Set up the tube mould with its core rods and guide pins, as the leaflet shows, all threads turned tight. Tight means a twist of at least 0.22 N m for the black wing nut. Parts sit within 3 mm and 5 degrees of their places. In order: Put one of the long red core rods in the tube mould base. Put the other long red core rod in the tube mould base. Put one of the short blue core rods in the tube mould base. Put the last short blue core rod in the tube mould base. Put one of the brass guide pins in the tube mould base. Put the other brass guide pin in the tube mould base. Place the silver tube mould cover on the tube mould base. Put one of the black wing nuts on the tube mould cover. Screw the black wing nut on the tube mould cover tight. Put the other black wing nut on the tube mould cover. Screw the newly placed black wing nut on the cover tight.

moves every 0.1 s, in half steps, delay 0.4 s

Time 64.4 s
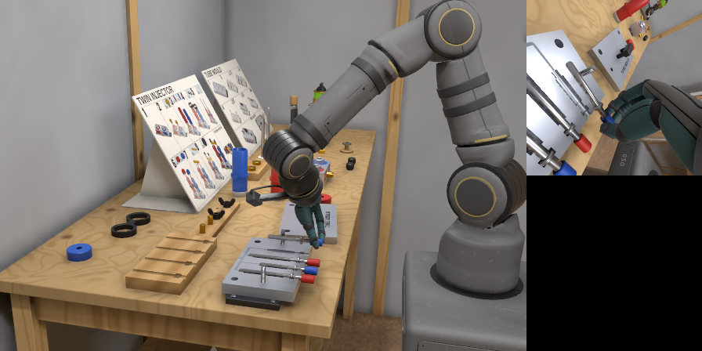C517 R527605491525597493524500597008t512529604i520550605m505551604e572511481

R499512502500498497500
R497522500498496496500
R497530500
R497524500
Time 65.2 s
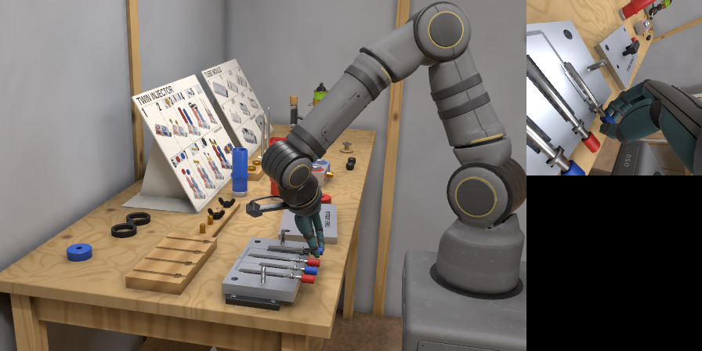C517 R527610491527596493523501597009t512529604i519551606m506551605e568513484

hold
Rt500507497i500496498m499496498
Rt500503499i500499499m500499499
Rt500499500i500501500m500501500
Rt500499500i500502500m500502500
Rt500498500i500502500m500502500
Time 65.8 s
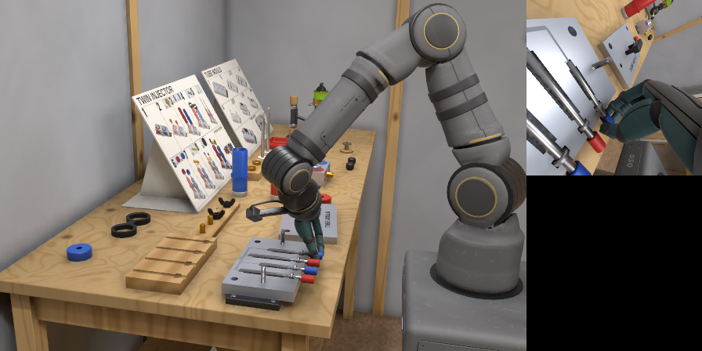C517 R527610491527596493523501597009t513529604i519551606m506551605e567513484

Rt500498500i500502500m500503500
Rt500495500i500504500m500505500
Rm500503500
hold
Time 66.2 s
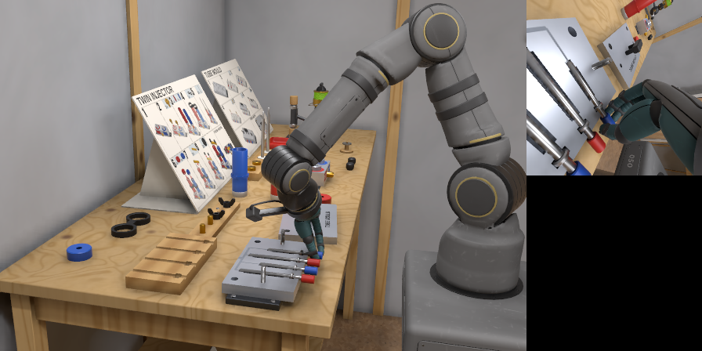C517 R527610491527596493523501597013t512527604i520553605m506553605e567513484

hold
R499498502
R493480505502498501500
R483458512500494503500
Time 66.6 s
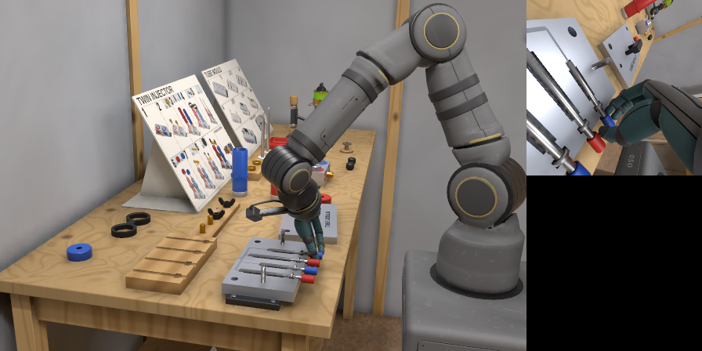C517 R527610491527596493523501597021t512523604i520556605m506557605e568513484

R459442529501486506500
R434438544501480508500
R414446557503474512500
R403454563503470515500e493508522
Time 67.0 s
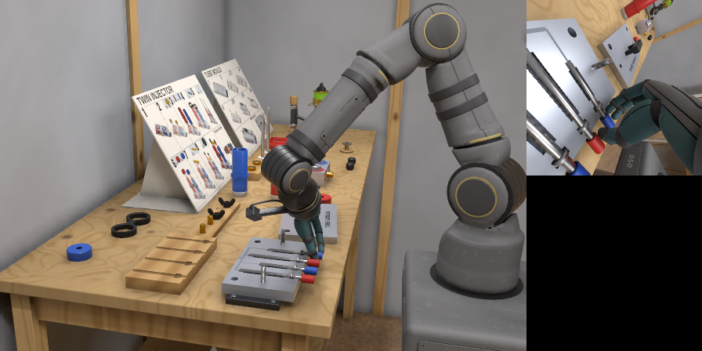C517 R526609491527596494522500598022t512522604i520557605m506557605e569512483

R401468567502468517500
R397478568500468516500
R395488570499466517500
R395494570499466517500
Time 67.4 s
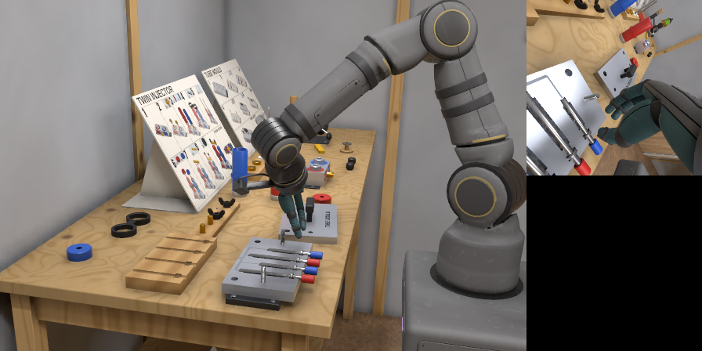C517 R514598499522597497510501600022t512522604i520557605m506557605e570512483

R395502570499466517500
R397512568498468516500
R402530565498470516500e460546550
R413546558496472515500
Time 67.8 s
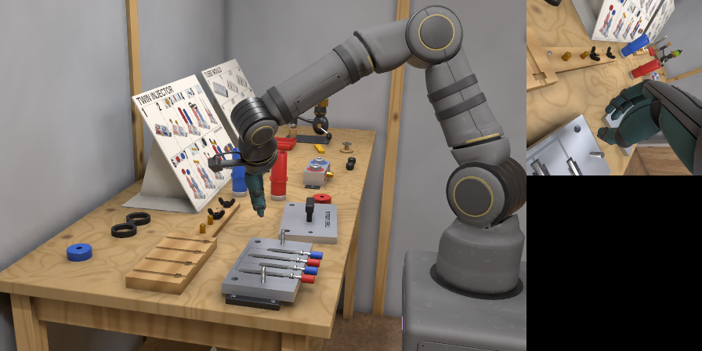C517 R496595511513599501490501599022t512522604i520557605m506557605e566515490

R438556543497480510500
R463554524499488507500
R485538509
R496518502500498503500
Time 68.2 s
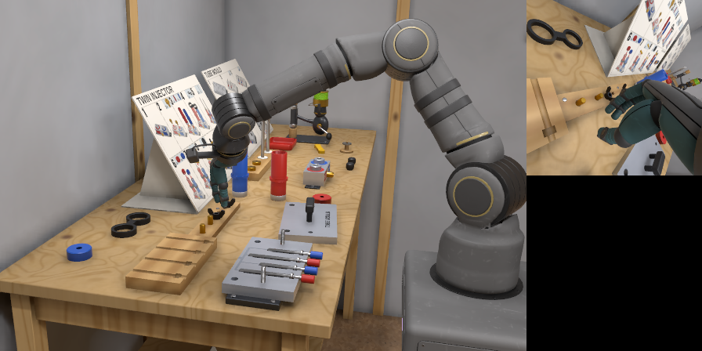C517 R478597523504600501471500596022t512522604i520557605m506557605e559523498

hold
hold
R500500500
R500502500
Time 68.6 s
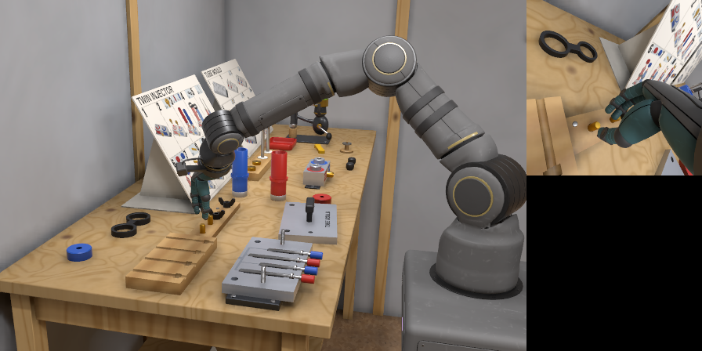C517 R471605527500600500464500593022t512522604i520557605m506557605e555527501

R500512500
R501524498
R501530498
R500528500
R502518501
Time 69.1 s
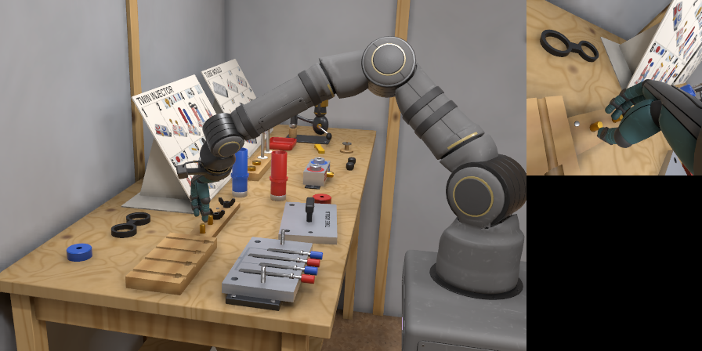C517 R471606527500600500464500593022t512522604i520557605m506557605e555527501

hold
R500502500
hold
hold
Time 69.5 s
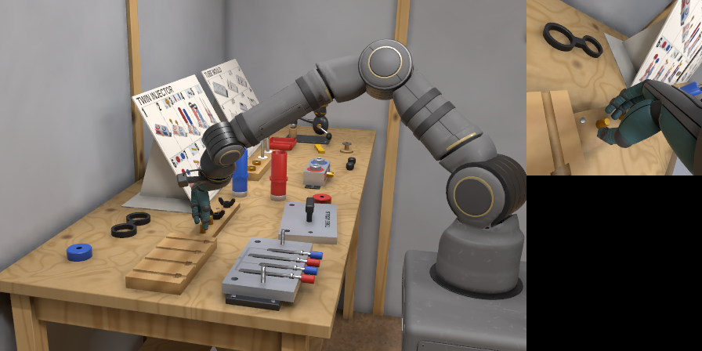C517 R472611527500600500464500593022t512522604i520557605m506557605e554529501

Rt500503500i500497500m500498500
Rt500505500i500495500m500496500
Rm500496500
Rt500504500i500495500m500495500
Rt500504500i500495500m500495500
Rt500504500i500495500m500495500
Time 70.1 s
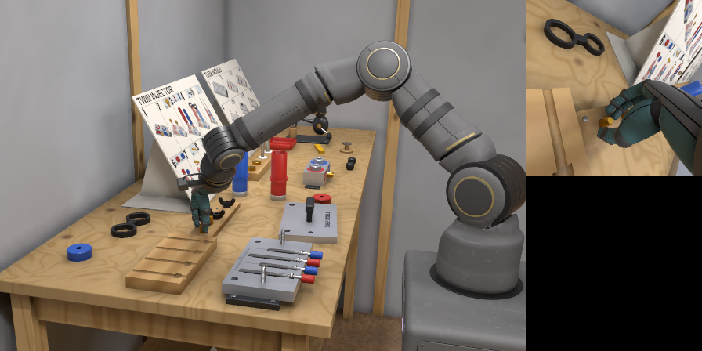C517 R472611527500600500464500593020t512523604i520556605m506556605e554529501

Rt500504500i500495500m500495500
Rt500499500i500494500m500495500
Rt501504499i499498499m499499499
Rt501510497i499496498m499497498
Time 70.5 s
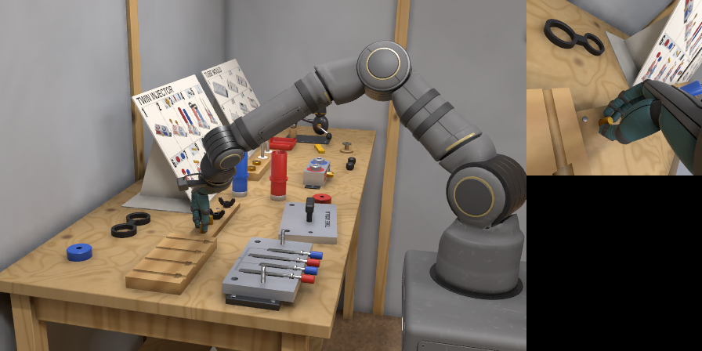C517 R472611527500600500464500593009t512528604i520550606m506550605e554529501

R500496500t502516494i499496497m499496497
R502478494t502514495
R505460484i498492497m500494497
R516454451t501511496
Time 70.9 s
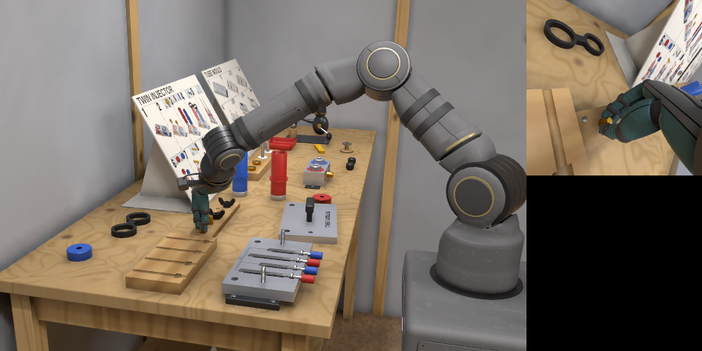C517 R472611527500600500464500593006t512528605i520547606m505547605e554529501

R527460419m500495498e527462470
R536472391
R539484380498500499500
R539494378
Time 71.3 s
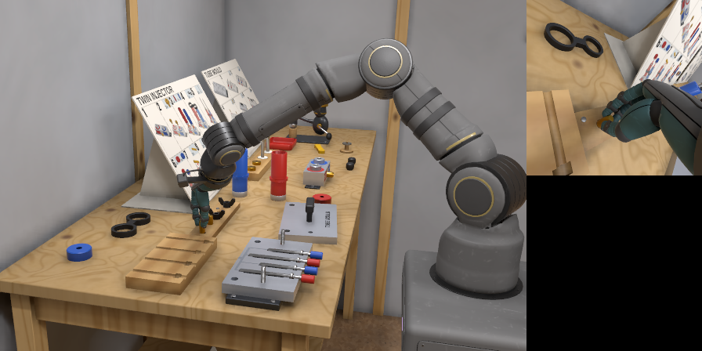C517 R472607525500600500464500593003t513532604i521548605m505547604e556526499

R539498378
R539498378
R539498378e505486465
R539500380e499492469
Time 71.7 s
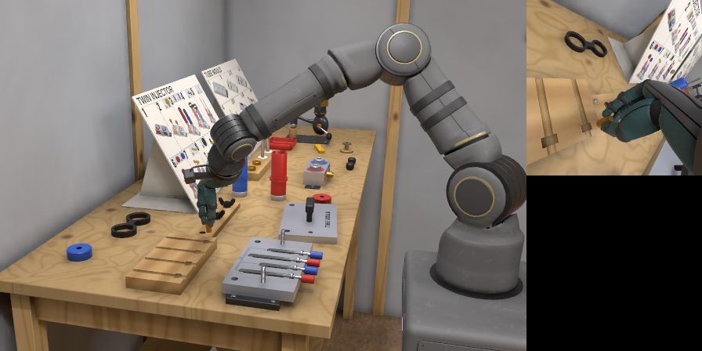C517 R478603507500600500464500593003t513532604i520548606m505547605e560519492

R537500386
R531500404
R523500426
R512500459
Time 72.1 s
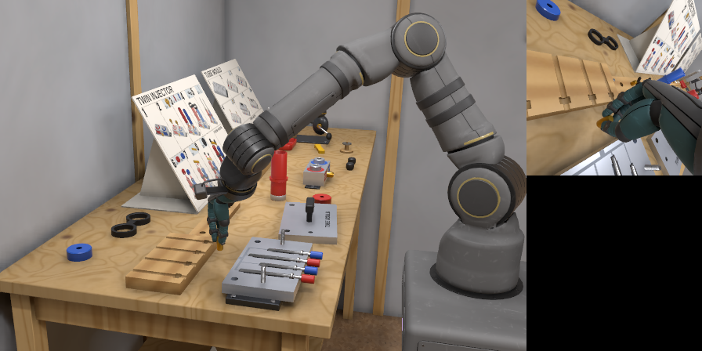C517 R485603485500600500464500593003t513532604i520548606m505547605e561517485

R507500482
hold
hold
Rt500510496i498490496
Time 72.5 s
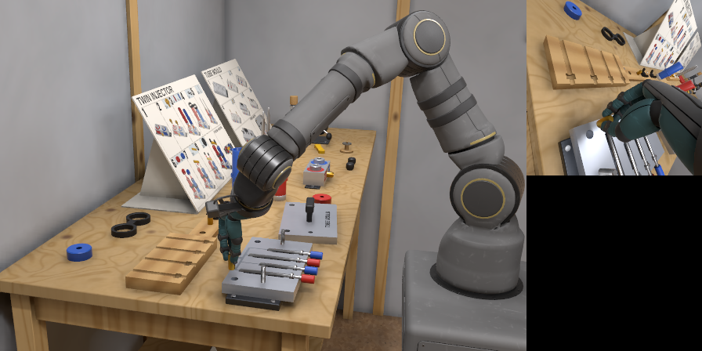C517 R490603468500600500464500593003t513532604i520548606m505547605e560516480

hold
R499500502502500501500
R499502502
R500504500504500501500
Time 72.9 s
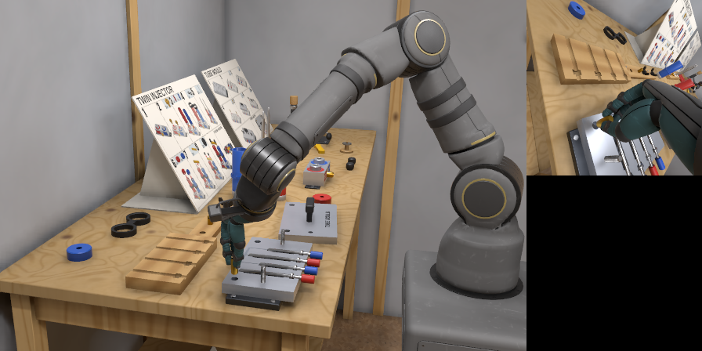C517 R491603467500600500464501593003t513532604i520548606m505547605e560516480

R500506500504500501500
R500506500504500501500
R502508501504500501500
R502510501
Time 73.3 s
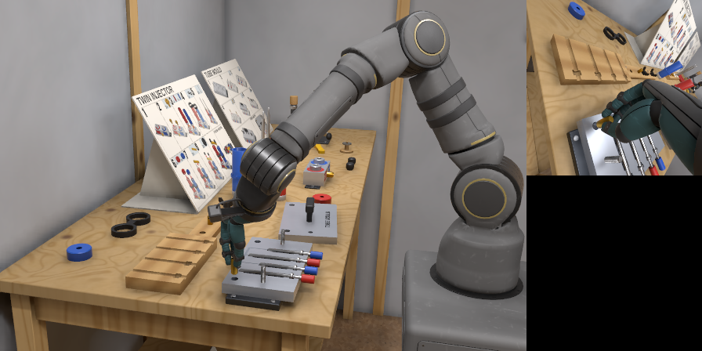C517 R490603467500600500464500593002t512532603i521547605m505547605e559516480

R500512500
R499512502
R499512502t502511497
R500514503
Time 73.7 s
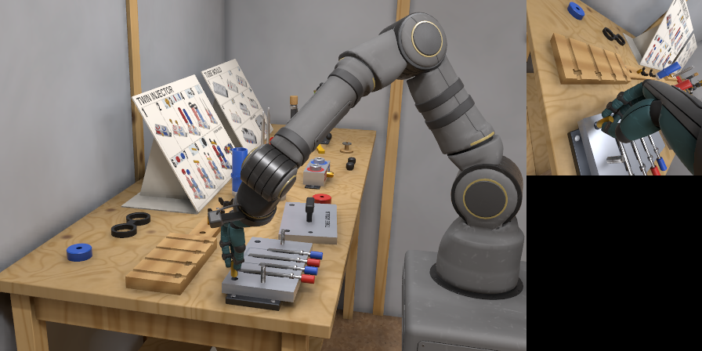C517 R491604467499600503464497593002t511532603i521547605m505547605e558517479

R502512501
R502508501
hold
hold
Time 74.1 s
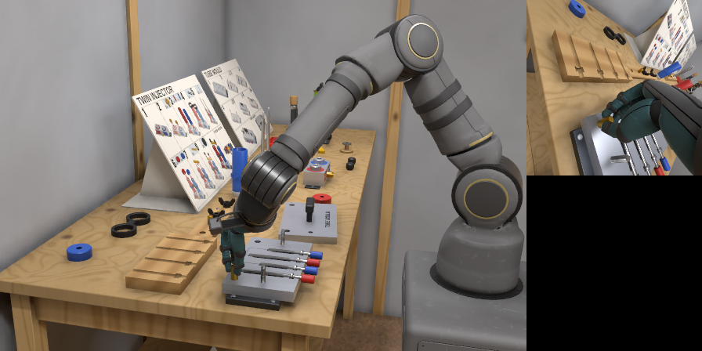C517 R490607467499600504464496593002t511531604i521547605m505547605e557518480

R499500502
Rt503512496
Rt502509497i498493497m500496498
Rt501503499i499498499m500499499
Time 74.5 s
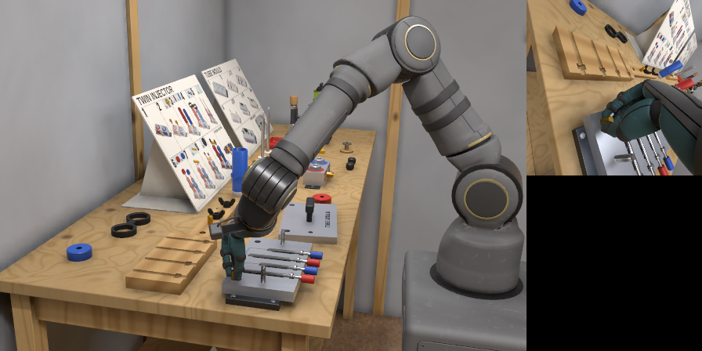C517 R491608467499600504464496593002t511532604i521547605m505547605e556518480

Rt500499500i500501500m500501500
Rt500499500i500501500m500502500
Rt500498500i500502500m500502500
Rt500498500i500502500m500503500
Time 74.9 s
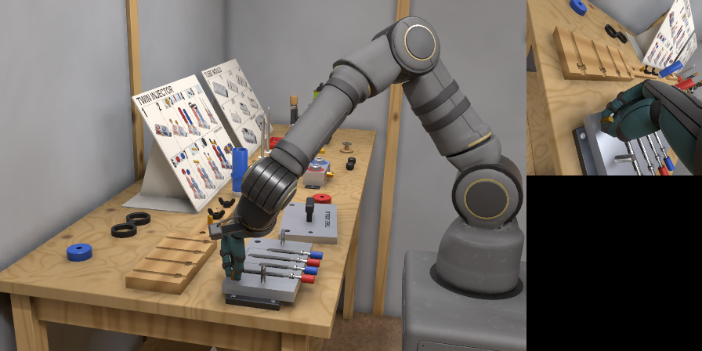C517 R491608467499600504464496593003t512531604i521547605m505547605e556518480

Rt500494500i500506500m500506500
Rt501493500i499507500m500507500
hold
Rt501497500
